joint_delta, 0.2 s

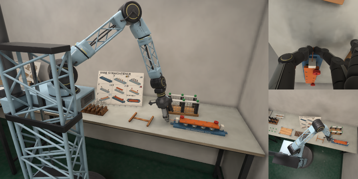R joints 43 47 -11 114 -33 5 -18, 419 -547 41, 1 -31 -95, 100 2 1, 0, tips 0 -12 176, 30 107 170, 0 10 178, -30 110 169. Torso joints 576. Base. Camera -631 -599 653, 90 26 -36, 29 -96 2

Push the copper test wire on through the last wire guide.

Rt500503498i500500500m500495498r500505496 B500500500
